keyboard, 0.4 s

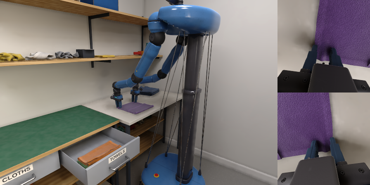R -47 565 1777, -9 99 -11, -77 0 64, 32. L -196 565 1601, 9 99 11, 77 0 -64, 32. Base. Camera 1383, 0 25 97, 100 -1 0

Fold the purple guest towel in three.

R> d2 f2 s3 x6 L> d3 f2 s2 x7
